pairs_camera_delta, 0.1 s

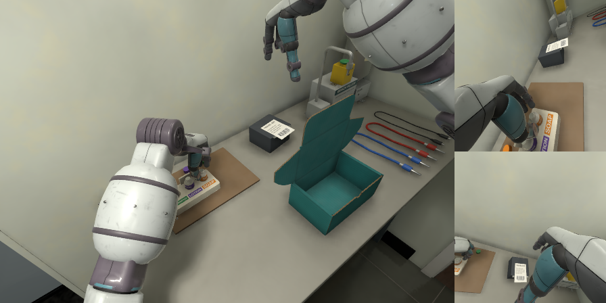R 132 -219 596, 8 74 66, -31 -61 73, 85, tips 21 -14 152, 22 130 152, 9 54 93. L -86 54 761, 8 74 67, -20 67 -72, 36, tips 21 -30 153, 34 -87 155, 9 -87 155. Base. Camera 1471, -8 -74 -67

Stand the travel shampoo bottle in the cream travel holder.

R: position x=+0 y=+0 z=+0 grip=+1 thumb thumb_x=+0 thumb_y=+0 thumb_z=+0 index index_x=+1 index_y=+0 index_z=+1 middle middle_x=+0 middle_y=+0 middle_z=+0 | L: position x=-27 y=-13 z=-20 rotation rx=-0.4 ry=-3.6 rz=-3.2 grip=+14 thumb thumb_x=+0 thumb_y=+8 thumb_z=+0 index index_x=+0 index_y=-7 index_z=+0 middle middle_x=+0 middle_y=-7 middle_z=+0 | base forward=+0 left=+0 turn_left=+0.0
